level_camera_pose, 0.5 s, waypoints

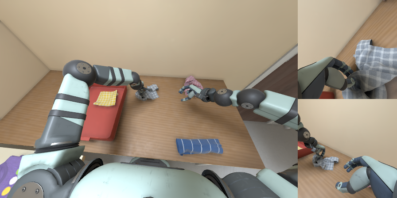R 186 449 333, -58 82 6, 2 -5 100, 40, tips 12 13 105, 20 65 106, 5 66 106, -8 34 55. L -56 592 491, 0 100 0, -5 0 -100, 9, tips 13 -27 105, 20 -49 106, 6 -48 105, -9 -33 56. Base. Head 5 55. Camera 638, 0 82 57, 100 0 0
R547612333442582506502495600040t500500500i500500500m500500500r500500500 L486648373500600500495500400009t500500500i500500500m500500500r500500500 B500500500 E500500

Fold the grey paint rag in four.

Rt500499500 L486648373500600500495500400000t500491500i500509499m500509500r500500499
